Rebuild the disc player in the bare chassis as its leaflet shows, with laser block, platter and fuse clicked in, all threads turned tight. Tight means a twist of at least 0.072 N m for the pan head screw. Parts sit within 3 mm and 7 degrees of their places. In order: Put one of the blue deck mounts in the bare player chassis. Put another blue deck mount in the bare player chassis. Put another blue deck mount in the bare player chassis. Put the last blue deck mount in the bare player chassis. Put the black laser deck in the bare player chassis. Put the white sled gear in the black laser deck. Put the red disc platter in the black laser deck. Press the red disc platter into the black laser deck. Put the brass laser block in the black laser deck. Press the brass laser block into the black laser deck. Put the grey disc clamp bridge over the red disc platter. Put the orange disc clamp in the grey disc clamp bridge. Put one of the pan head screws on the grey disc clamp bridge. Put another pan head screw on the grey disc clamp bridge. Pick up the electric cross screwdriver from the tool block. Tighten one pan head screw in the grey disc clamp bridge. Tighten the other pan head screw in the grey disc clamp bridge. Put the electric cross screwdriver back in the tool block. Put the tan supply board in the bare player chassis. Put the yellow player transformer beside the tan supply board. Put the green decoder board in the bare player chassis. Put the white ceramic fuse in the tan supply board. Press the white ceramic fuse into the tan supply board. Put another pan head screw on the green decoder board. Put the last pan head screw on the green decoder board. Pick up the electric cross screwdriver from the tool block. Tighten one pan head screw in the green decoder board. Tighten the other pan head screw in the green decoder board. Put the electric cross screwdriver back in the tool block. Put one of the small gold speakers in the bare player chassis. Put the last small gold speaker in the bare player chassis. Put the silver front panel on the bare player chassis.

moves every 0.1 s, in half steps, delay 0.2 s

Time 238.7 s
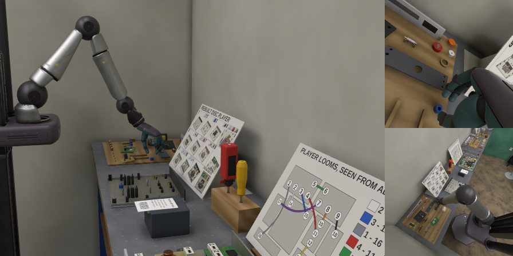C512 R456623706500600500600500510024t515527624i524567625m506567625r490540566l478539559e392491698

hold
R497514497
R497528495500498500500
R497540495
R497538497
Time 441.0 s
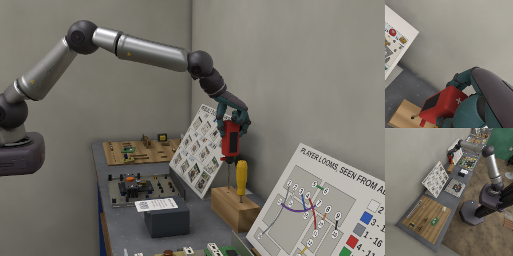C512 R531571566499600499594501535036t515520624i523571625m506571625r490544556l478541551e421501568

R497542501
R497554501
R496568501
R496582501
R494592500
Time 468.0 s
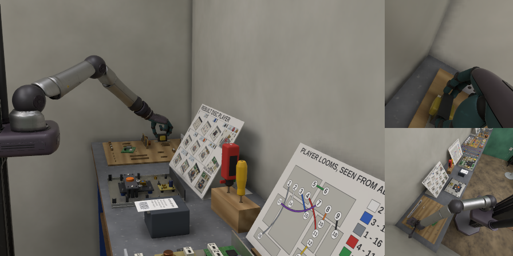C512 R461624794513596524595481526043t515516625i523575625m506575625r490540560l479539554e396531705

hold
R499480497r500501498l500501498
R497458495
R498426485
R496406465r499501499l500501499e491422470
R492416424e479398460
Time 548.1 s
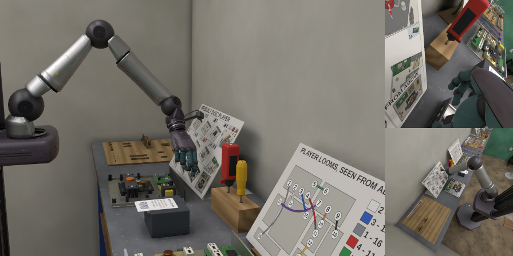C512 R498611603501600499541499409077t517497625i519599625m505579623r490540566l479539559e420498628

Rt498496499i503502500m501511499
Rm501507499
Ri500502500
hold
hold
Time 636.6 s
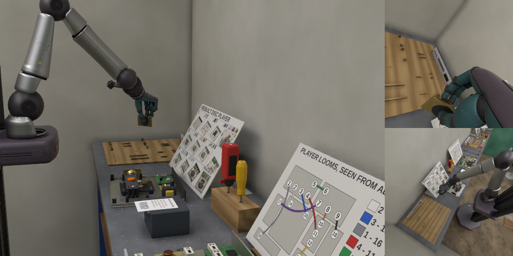C512 R453583675508598519537479590017t515529624i523562625m506562625r490543556l478541551e383475621

R504520327499470502500
R504526327499470502500
R506530328501470503500
R508536328501470503500
R508540328499470502500
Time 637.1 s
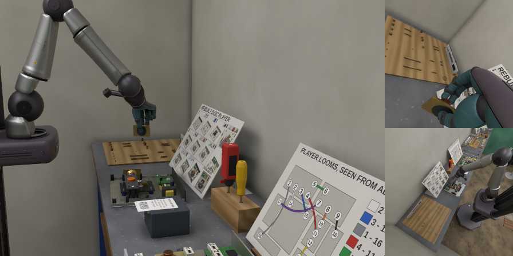C512 R453586644504598521519479596017t515529624i523562625m506562625r490543556l478541551e393477615

R507546330500470500500
R506552332500468500500
R507560337500468500500
R509572344499468502500
R508582360499470502500
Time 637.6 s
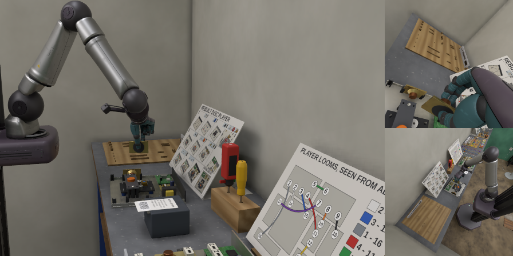C512 R454595611500597522498478597017t515529624i523562625m506562625r490543556l478541551e411488604

R506594387499474502500
R504594420500480500500
R502582454
R498560479
R498534493498498499500
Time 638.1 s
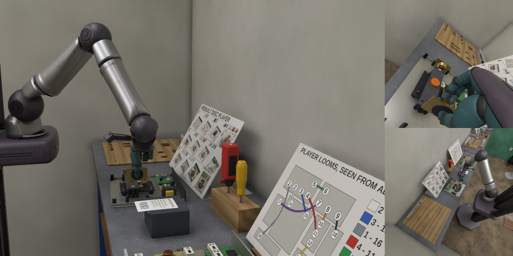C512 R456612586495597522481477595017t515529624i523562625m506562625r490543556l478541551e427506592

hold
hold
hold
hold
hold
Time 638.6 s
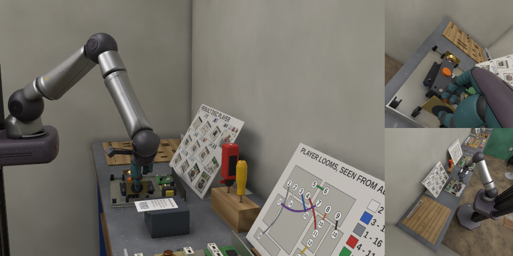C512 R456618585494598521479478595017t515529624i523562625m506562625r490543556l478541551e429509591

hold
R497498503
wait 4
R498500499500500492500
R498500499500498485500
R496504499498498485500
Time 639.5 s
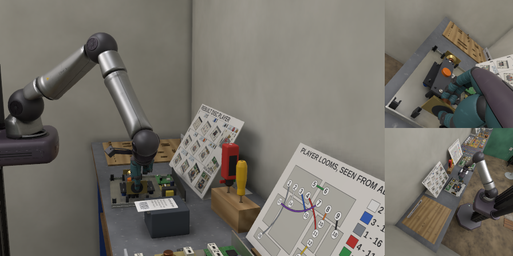C512 R456618585495598522479478595017t515529624i523562625m506562625r490543556l478541551e429509591

R496506499
R498510499
R498510499
R496508499t500517495i500492498
R492504498
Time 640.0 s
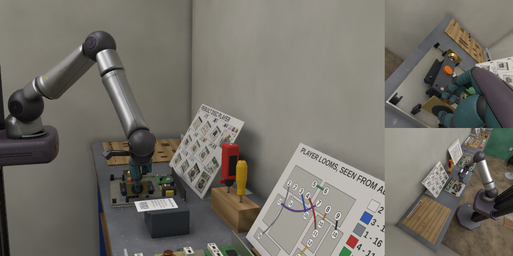C512 R456620585501598521477480595017t515529624i523562625m506562625r490543556l478541551e428508590

R494502500499500502500
R496500501499500504500
R500502500500500508500
R502502501500500508500
R502502501498500508500
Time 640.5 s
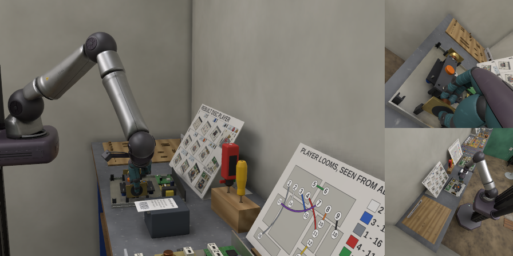C512 R455621585499598521477480595017t514529624i525561625m506562625r490543556l478541551e429509591

R502502501498500508500
R502508501
R502514501
R499522502499500502500
R499526502
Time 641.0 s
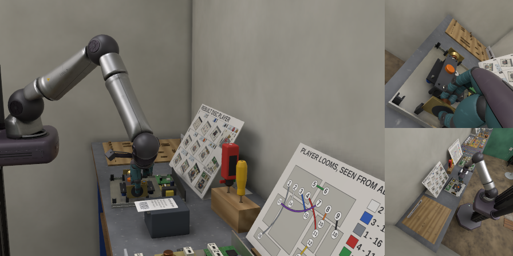C512 R456622584495598520479480596017t515529624i525561625m506562625r490543556l478541551e430511591

R497522501
Rt502518495
hold
hold
Rt501513496i499494498m499495498
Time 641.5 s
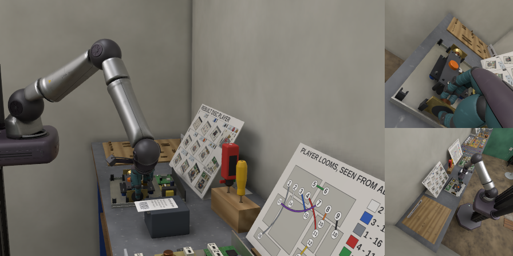C512 R456626584494598520479480596017t515529624i525561625m506562625r490543556l478541551e432514590

Rt500505499i499498499m500498499
Rt500499500i500501500m500501500
Rt500497500i500503500m500504500
Rt500496499i500505500m500505500
Rt500497500i500504500
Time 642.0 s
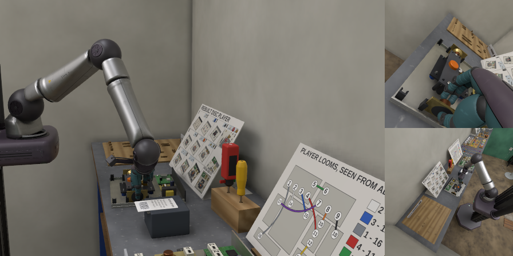C512 R456626584494598520479479596021t515526625i524563625m506562624r490543556l478541551e432514590

Rt500499500m500505501
Rm500506501
Rt500501500m501506502
Rm501506502
R497498503m501506502
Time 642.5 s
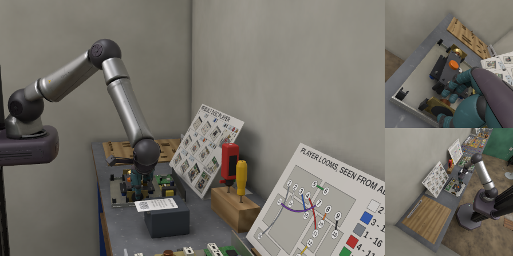C512 R456626584494598520479479596026t515524624i524567625m506564624r490543556l478541551e432514590

R497482503m500506502
R499462504
R500444508m500504501
R500438521i500502500m500500499r500499502l500499501
R504450562m500498499r500497503l501497503
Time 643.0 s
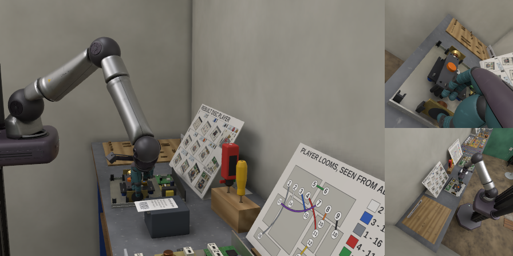C512 R456621585494598520479480595029t515525624i524567625m507571626r490543556l478541551e430510592

R510468604t500501500r500498506l501498505e480458550
R513484632i499500500r500500504l500500504
R513492632m500499500r500500503l500500503
R510496610r500500502
R506498581r500500502l501499502
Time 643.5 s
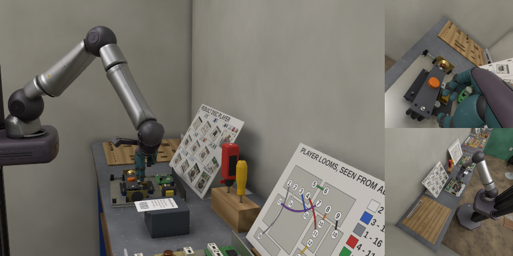C512 R459615606494598519478480596028t515525624i524568625m507569625r490540562l478539557e426503602

R502498549r500500502
Rr500500502l500500502
Rr500500502
hold
hold
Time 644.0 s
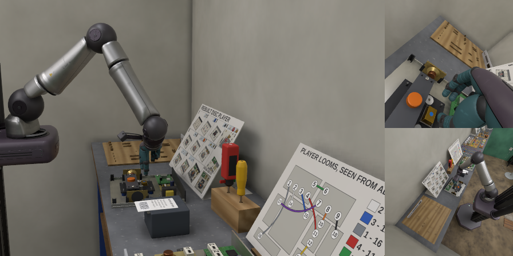C512 R459614614494598519479480596028t515525624i524568625m507568625r490540566l478539559e426501607

B500503500
B500513500
B500528499
B500543499
B500554499
B500560499
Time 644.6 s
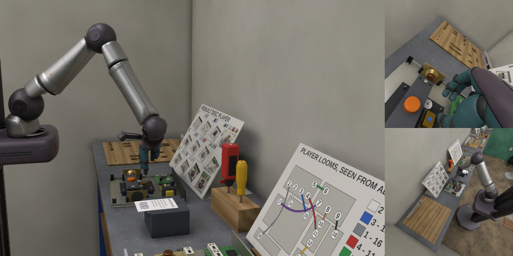C512 R457615620494598520479479596028t515525624i524568625m507568625r490540566l478539560e423501616

B501562498
B501561498
B500555499
B500545499
B500533499
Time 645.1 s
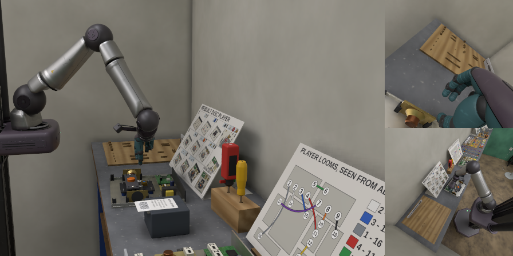C512 R448615654494598519479480596028t515525624i524568625m507568625r490540566l478539560e414501646

B500518499
hold
hold
hold
hold
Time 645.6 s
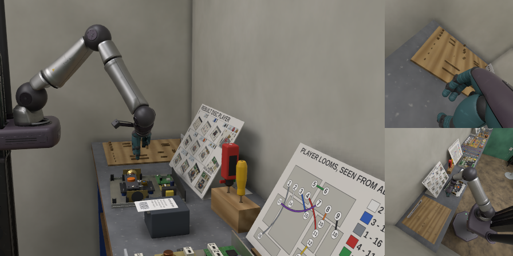C512 R446614661494598520479480596028t515525624i524568625m507568625r490540566l478539560e412501654

hold
hold
hold
hold
R496492511498508499500t500502500i500499500m500499500
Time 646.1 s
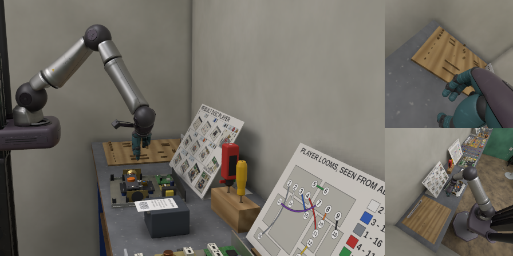C512 R446614661494598519479480596028t515525624i524568625m507568625r490540566l478539560e412501654

R495486528496518499500t501508498i500496499m500497499r500500499l501501499
R493480556494540498500t500503500i500498500m500499500r500499500l501500500
R494480580490560499500t500507498i500496499m500496499r500500498l500500499
R495482597487578500500t499500500i500499500m500499500r500500501l500500501
R498486606485590502500t500506498i500497499m500496499r500501498l500501498
R501490611484594503500t500499500i500501500m500500501r500500501l500500501
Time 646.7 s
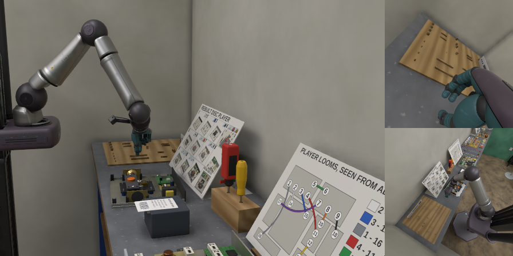C512 R446612673500599515507485599017t515532623i524564625m507565624r490540565l479539559e404493660

R503494612484596503500t500496502i500502501m500501501
R507498611486596506500t500494502
R512502610487596508500
R520506611488594511500
R525510615488590511500
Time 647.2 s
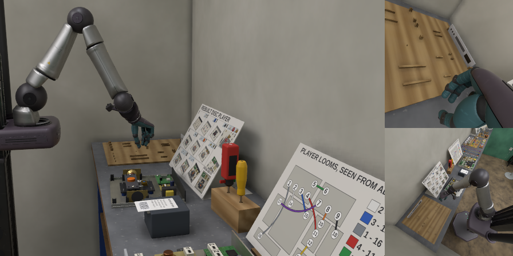C512 R448611695503600504567496574022t515529624i524566626m507565625r490540566l478539560e389483672

R537512623490580512500
R549512631493566510500
R568510637498544506500
R586506640499522502500
R600496636
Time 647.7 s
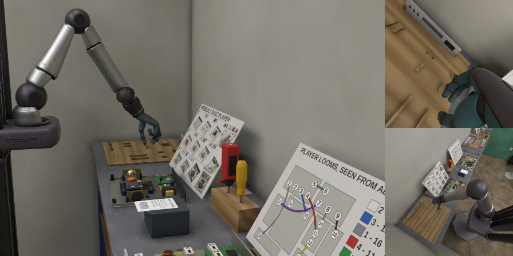C512 R456613719495600498595506530022t515528624i524566626m507565625r490540566l478539560e386488692

R610484631
R616472624
R615464620
R610466612e573588514
R600476603
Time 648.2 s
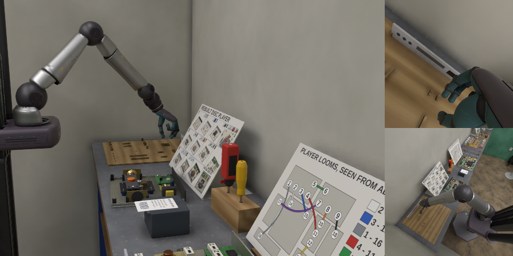C512 R478611746494600498596506527022t515528624i524566626m507565625r490540566l478539560e400502696

R579506581
R555536559
R529554534
R514556517
R505538504
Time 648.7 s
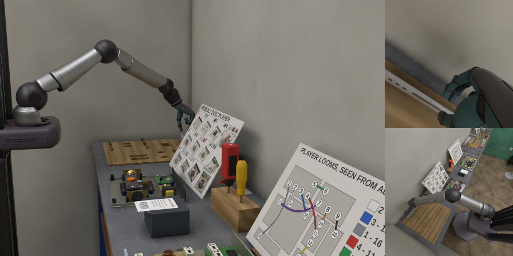C512 R493612762494600498596506527022t515528624i524566626m507565625r490540566l478539560e411520701

R501520498
hold
hold
hold
hold
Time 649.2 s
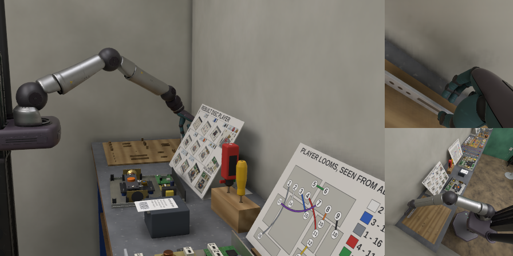C512 R495618763495600498596506527022t515528624i524566626m507565625r490540566l478539560e412523703

hold
R499498496
R500498494
hold
R499496496
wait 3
R497502495
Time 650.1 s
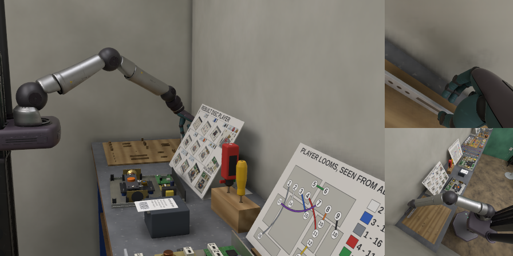C512 R495618763495600498596505527022t515528624i524566626m507565625r490540566l478539560e412523703

R498508493502502501500
R498520493
R497528495
R497532497500500500500
R497530497
R499520497
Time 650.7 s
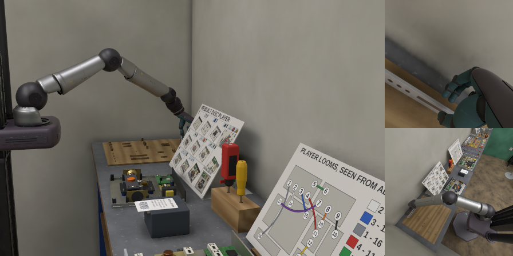C512 R495621762494600499596506526022t515528624i524566626m507565625r490540566l478539560e412525703

R499510497
hold
hold
hold
Rt500505500i500494500m500495500
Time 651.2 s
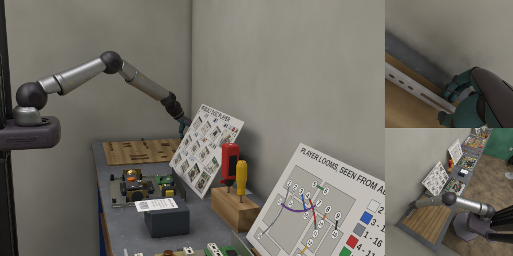C512 R495625762495600499596506526022t515528624i524566626m507565625r490540566l478539560e413527704

hold
Rt500505500i500494500m500495500
Rt500504500i500494500m500495500
Rt500504500i500494500m500495500
Rt500504500i500494500m500495500
Rt500504500i500494500m500495500
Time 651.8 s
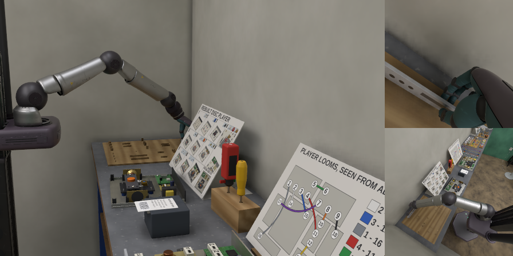C512 R495625762495600499596506526006t515535624i524556626m507557625r490540566l478539560e413527704

Rt500501500i500498499m500499500
Rt500507498i499496498m499498498r500500499l500500499
Rt501513495i498494497m499496497r500500497l501500497
Rt501515494i498492497m499494497
Rm500494497r500500497l501501497
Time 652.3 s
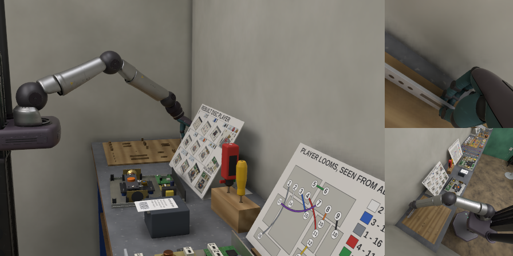C512 R495625762495600499596506526003t515536625i524554626m506554625r490540565l478539559e413527704

Ri498491497m500493497r500500497l501500497
Rr500500497l500500498
Rr500500497l500500498
hold
Rt502515495m499494497r500501497l500501498
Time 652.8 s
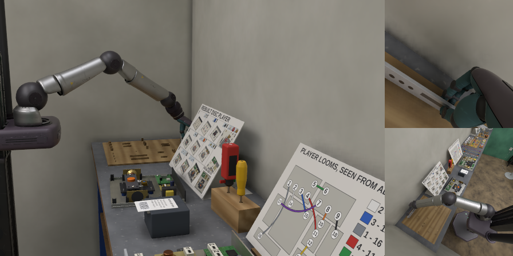C512 R495625762495600499596505526001t515537624i524553626m506554625r490540560l479539554e413527704

hold
R499494497
R499478497r499501499l500501499
R499458497
R497440497
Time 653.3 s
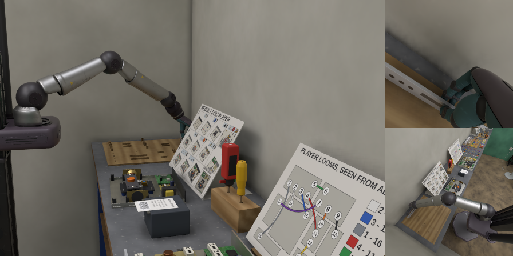C512 R495624762495600499596505526001t515537624i524553626m506554625r490541557l478541552e413526704

R495428494r500501499l500501499
R482412478
R466398454
R443396419
R429406392
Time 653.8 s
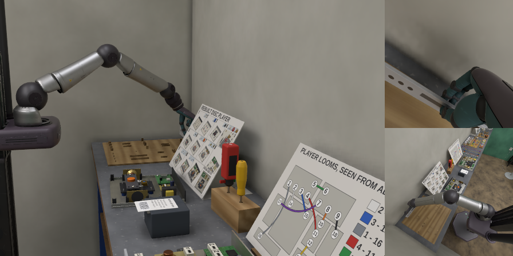C512 R492608758495600499596505526001t515537624i524553626m506554625r490542556l478542551e409515700

R419430370500500500500
R418452355501502498500
R418476347
R422492340501504498500
R427506339503504499500
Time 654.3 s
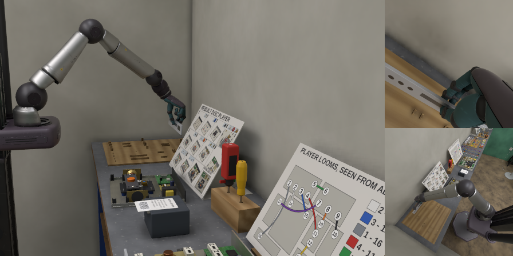C512 R478596735496600499597504526001t515537624i524553626m506554625r490542556l478542551e395491685

R430516336503506497500
R434522335503504497500
R436526335503504497500
R441526335
R441528335501504498500
